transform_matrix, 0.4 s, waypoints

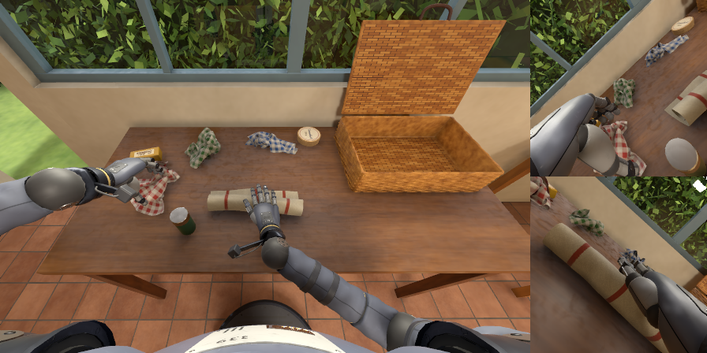R 444 18 28, 37 6 -93, 91 17 38, 30, tips 56 103 74, 27 143 97, 4 154 102, -18 145 97, -40 123 85. L 452 319 204, 17 -3 -99, -97 17 -17, 80, tips 15 1 125, 21 -94 125, 4 -94 125, -13 -95 122, -27 -93 108. Base. Head 0 52. Camera 125 0 664, 62 0 -79, 0 -100 0
right matrix: -0.179 0.910 0.373 0.444 0.984 0.167 0.065 0.018 -0.003 0.379 -0.926 0.028; gripper: 0.030; thumb: 0.056 0.103 0.074; index: 0.027 0.143 0.097; middle: 0.004 0.154 0.102; ring: -0.018 0.145 0.097; little: -0.040 0.123 0.085
left matrix: -0.173 -0.971 0.167 0.452 -0.985 0.170 -0.032 0.319 0.003 -0.170 -0.986 0.204; gripper: 0.080; thumb: 0.015 0.001 0.125; index: 0.021 -0.094 0.125; middle: 0.004 -0.094 0.125; ring: -0.013 -0.095 0.122; little: -0.027 -0.093 0.108
base: 0.000 0.000 0.000
head: 0.001 0.907

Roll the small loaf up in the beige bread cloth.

right matrix: -0.179 0.911 0.372 0.442 0.984 0.167 0.065 0.018 -0.003 0.377 -0.926 0.028; thumb: 0.055 0.104 0.075; ring: -0.017 0.144 0.098; little: -0.040 0.122 0.086
left matrix: -0.173 -0.971 0.166 0.452 -0.985 0.170 -0.032 0.319 0.003 -0.169 -0.986 0.203; thumb: 0.015 0.001 0.124; middle: 0.004 -0.095 0.125; ring: -0.012 -0.094 0.122; little: -0.028 -0.096 0.107
